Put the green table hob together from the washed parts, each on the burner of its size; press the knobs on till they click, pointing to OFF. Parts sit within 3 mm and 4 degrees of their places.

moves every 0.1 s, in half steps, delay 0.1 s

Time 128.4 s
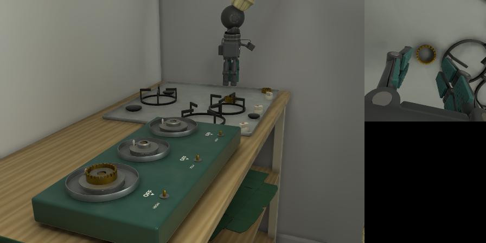C519 R541585616501600501476501403057e607427611

hold
hold
R498498497
hold
hold
hold
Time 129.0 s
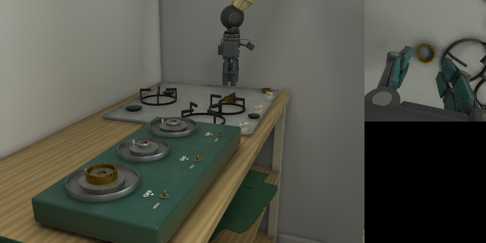C519 R541585615501600501476501403057e607427611

R502522499
R502544499
R502550499
R502544499
R502536499e483526510
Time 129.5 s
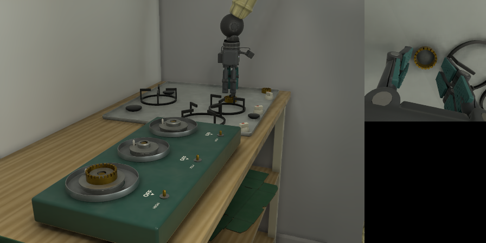C519 R541594615501600501476501403057e602431611

R500528497e490524510
R502522499e488516504
R502516499e488512501
R499510498500500500500e493508500
R499506498e494506499
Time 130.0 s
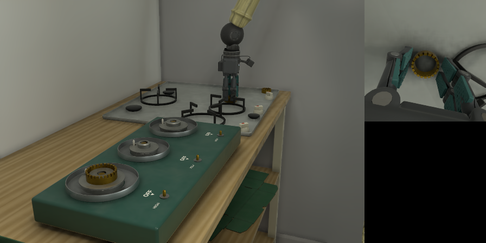C519 R541601615501600501476501403057e598437613

R502502499e497502500
Re497500500
hold
R499500498500500500482
hold
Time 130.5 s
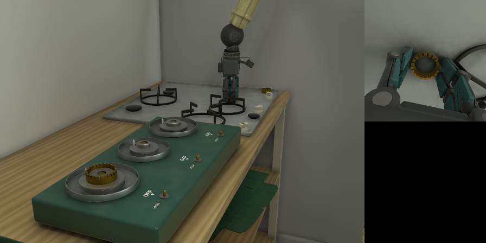C519 R541601615501600501476501403057e597438613

hold
R502498499
hold
hold
R499486498
R499472498
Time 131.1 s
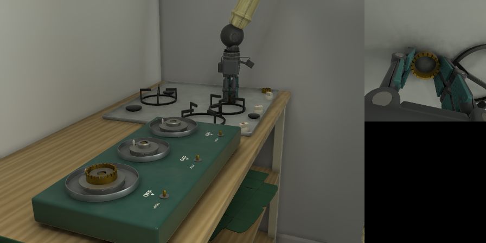C519 R541601615501600501476501403048e597438613

R500454497
R499438496
R492424481e535454487
R484418460e525450477
R472428434500498500500e499450461
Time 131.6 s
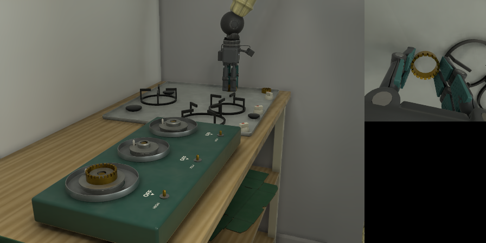C519 R541588614500600501476501403048e604429610

R465444412e476456453
R459462401499498498500e457466447
R457474398499496498500e449474445
R456484396e445480446
R456488394498498501500e443482445
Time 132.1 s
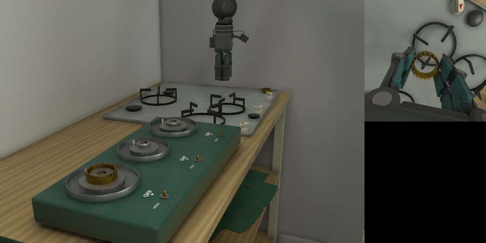C519 R532575594501600501477501403048e596417597

R458490392498498501500e444486442
R456488394e446488441
R456488394498498501500e446490438
R456488394498496501500e449492438
R457490395e452496439
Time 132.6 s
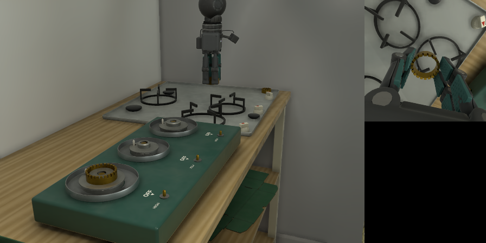C519 R520572566501600501479501402048e580412579

R459488397498498501500e456496438
R459488397e457500440
R456488396500498500500e459502439
R455488395500496500500
R456490394
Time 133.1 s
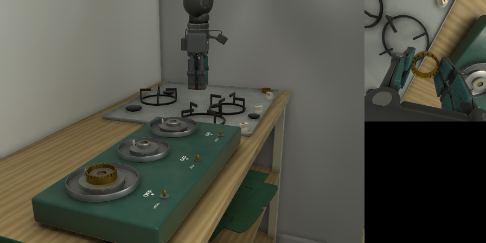C519 R507569535501600502482502402048e567411561

R457488395498498501500
R460490399498498501500e465510444
R460496406498498501500
R464502415498498501500
R473512431
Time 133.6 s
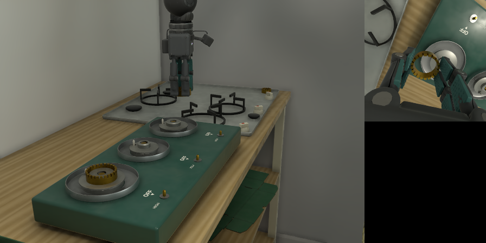C519 R495567507501600502484502401048e556413543

R480516451498498501500
R489518474
R496516491
R499510498500498500500
hold
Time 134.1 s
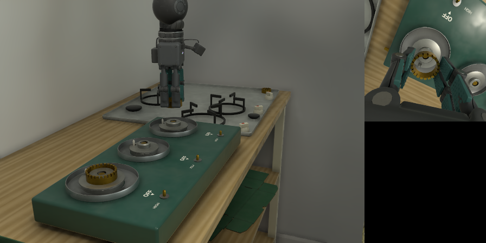C519 R490571496501600501485501401048e550417534

R502500499500500500500
hold
R501502502
R500520500
R500542500e478528493
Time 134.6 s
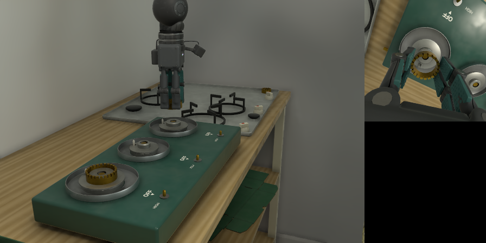C519 R490572495501600501486501401048e550418534

R500546500e478528493
R498536501e483522493
R500526500e487516492
R502520499e490512493
R502514499e492508496
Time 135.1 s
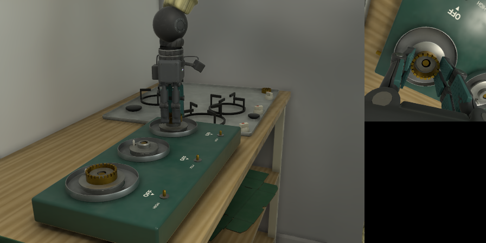C519 R490581496501600501486501401048e545424533

R500508500
R500502500
hold
hold
R500502500500500500511
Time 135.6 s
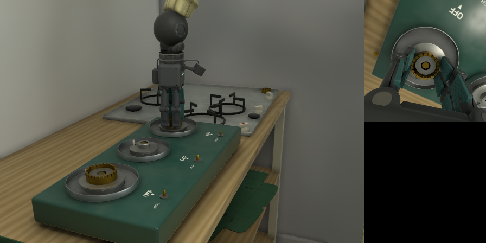C519 R490584496500600501486501401048e544425532

hold
hold
hold
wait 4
R502500499
hold
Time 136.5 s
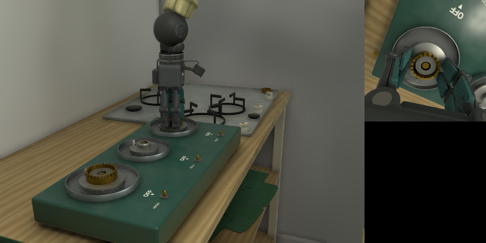C519 R490584496501600501486501401059e543425532

hold
hold
R500488500
R501476502
R505460507
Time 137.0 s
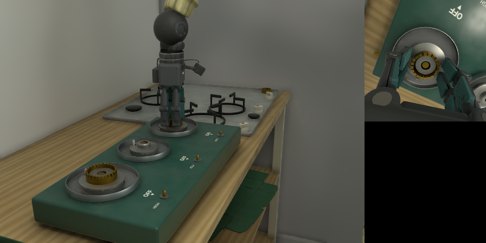C519 R490583496500600501486501401059e544425532

R510450515500502500495
R523452540500506500500
R539464565500510500500
R548480581500516500500e544468552
R553492588500520500500
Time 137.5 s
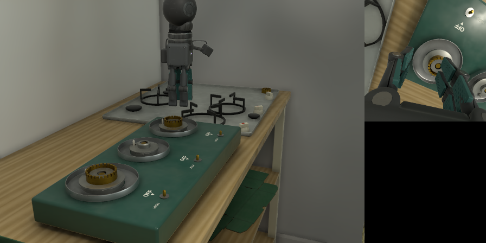C519 R497572506500600501480501402054e553415538

R555500591500524500500
R555504591500524500500
R555506591502524499500
R555508591502524499500e530486535
R553508592503526500500e528488536
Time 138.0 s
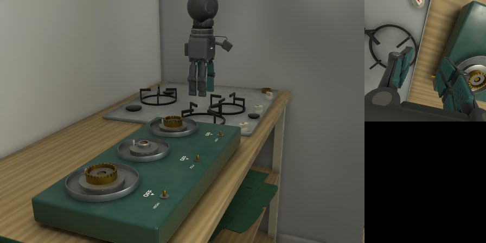C519 R510572529500600500461500408054e563409550

R553508592503526500500e530490535
R554508589502524499500e529492534
R555508588502524499500e530494535
R553508592501524502500
R556508593501526502500
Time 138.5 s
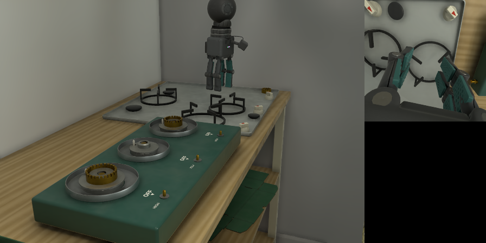C519 R527574556499600501439500421054e572406561

R555508591503526500500
R552506591502524499500
R554508589502524499500
R556508593503524500500e536504543
R556508593503524500500e540504545
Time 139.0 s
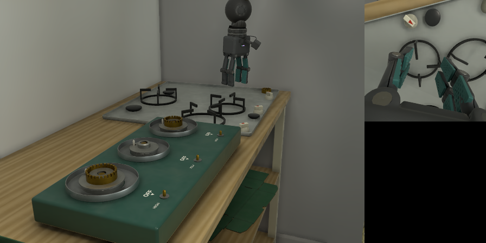C519 R542577581499600502422500438054e583406574

R554506589502524499500e540506545
R553506592502526499500e541508544
R553506592504526499500e543510543
R555508591504524499500e544512545
R554508589503524500500e545512542
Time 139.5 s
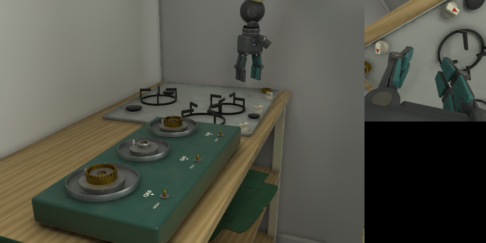C519 R558579606499600503409500458054e596409588

R553506592503526500500
R553506592502526499500
R554506589502524499500
R554510589503524500500
R549512583503524500500e537522535
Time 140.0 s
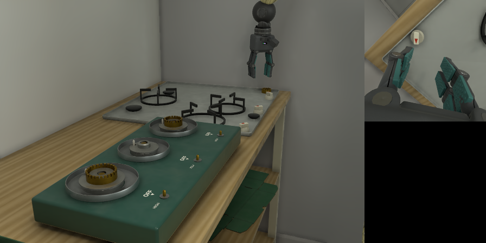C519 R571581628499600504402500478054e611413601

R542516573503524498500e528524532
R532522556503524498500e509524523
R524526537503520500500e496524518
R512522521503514500500
R506516508502508499500
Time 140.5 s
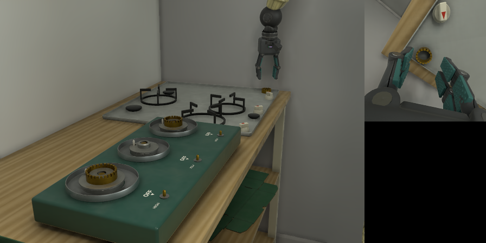C519 R582587647500600505400500501054e618420609

R501508502502504499500
hold
hold
hold
R500498497
hold
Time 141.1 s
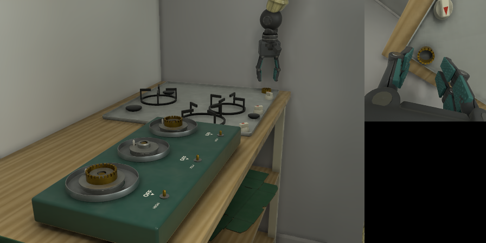C519 R583589647501600506400501504054e615421610

R500498497
hold
R499498498
R499498498
hold
R502508499
R500526500
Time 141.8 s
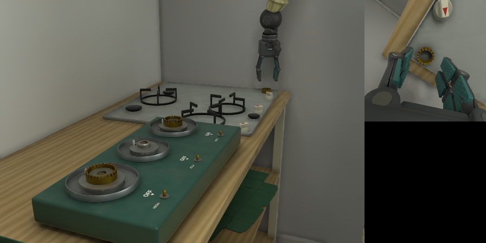C519 R582589647501600506400501504054e615421610

R498536501
R498534501
R499526498
R502518496
R502512496
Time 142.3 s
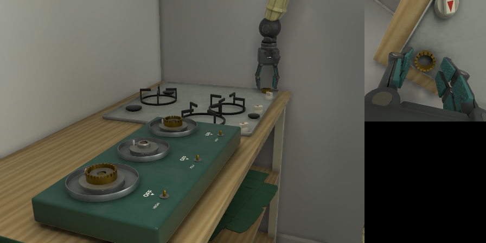C519 R582597648501600506400501504054e611427613

R500508497
hold
hold
R500498500498500501475
hold
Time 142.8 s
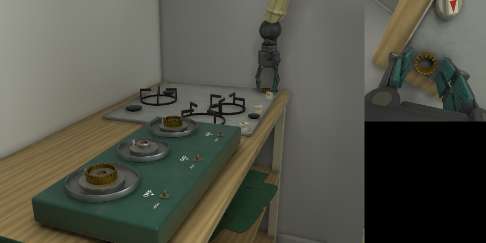C519 R583599647501600506400501504054e610429613

hold
hold
hold
hold
R499488498
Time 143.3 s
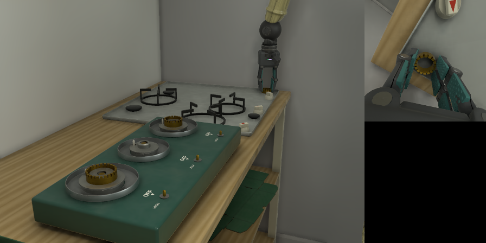C519 R582599647501600505400500504037e611429614

R499474498
R498454494
R496440488
R484432467502496499500e509446461
R471432445502490499500
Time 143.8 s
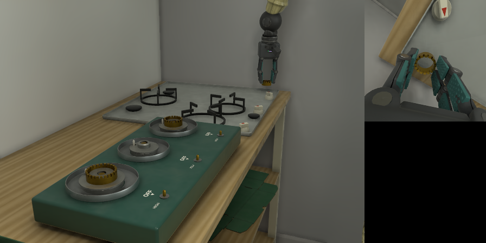C519 R582589646500600505400500504037e614422610

R457444422500486500500
R450458408500482500500
R448474402499480498500
R447484401499480498500
R446490403498480501500
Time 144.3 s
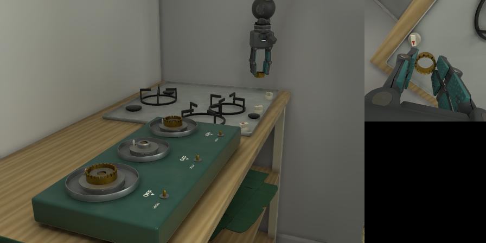C519 R569577623500600506401501488037e606409595

R447492405498478501500e458484454
R448492402498478501500
R445490399498480501500
R444490397498480501500
R444490400498478501500
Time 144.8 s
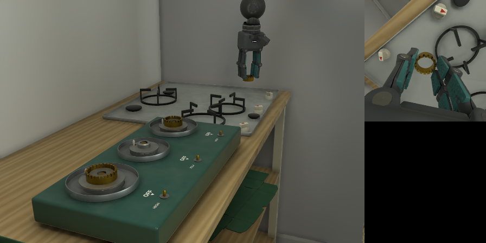C519 R554575597499600506405501469037e591404579

R446492403498478501500
R446492403498480501500
R447490401497480500500e467494447
R447490401497480500500e471496449
R446490403498480501500e473496448
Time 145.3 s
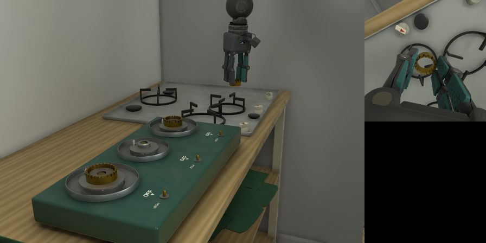C519 R539573571499600505413501451037e578402561

R446490403498478501500e473498448
R447490401500478500500e474500450
R447490401500480500500e475502451
R445490402498480501500
R443490403498478501500
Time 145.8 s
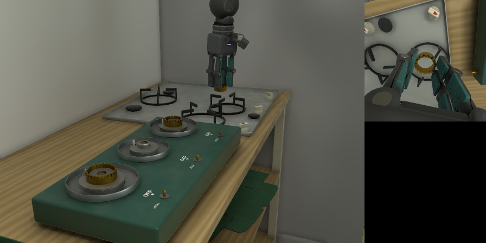C519 R524571544498600505424502435037e570401545

R445490402498478501500
R445490402498480501500
R446490403498480501500e477512465
R446490403498480501500e477514467
R446492403498480501500e476516466
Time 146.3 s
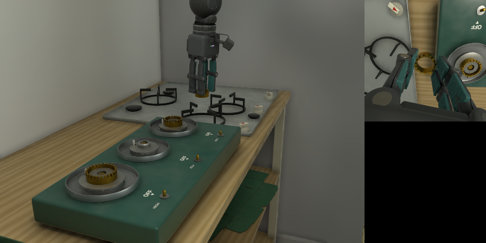C519 R509568518497600504439502421037e563403531

R445492402498478501500e476518466
R445490402498478501500e476520466
R448490402500480500500e475522464
R446490403498480501500
R446490403498480501500
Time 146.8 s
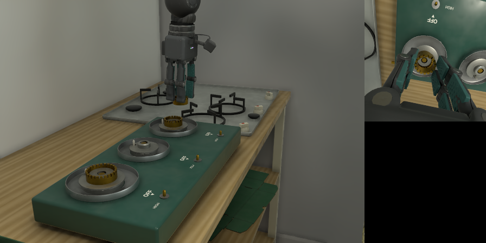C519 R495566494496600504454502411037e556408521

R446492403498480501500
R447492405498480501500
R452498412498478501500e471534469
R456504421500478500500e470536472
R466512438501482502500e473536475
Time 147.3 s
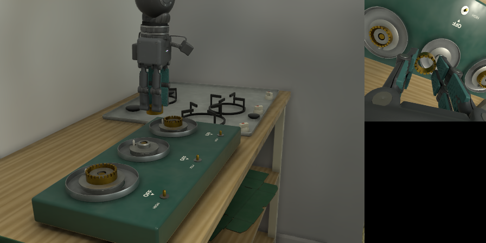C519 R481565468496600502472501404037e548416511

R476520456500484503500e477532482
R487520475498488501500
R493516490498494501500
hold
R500502500500498500500
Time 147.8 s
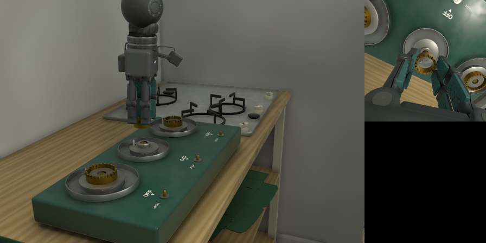C519 R474569457495600502485501401037e542424507

R503500500
hold
hold
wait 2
R501500502
hold
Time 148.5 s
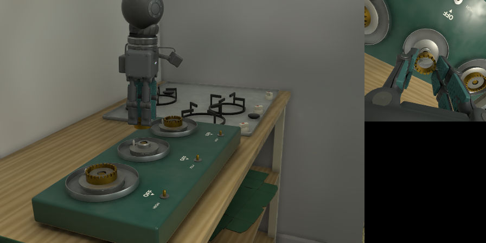C519 R475570457495600502486501401037e542424507

hold
hold
R500522500
R500542500
R498546501
R497536500
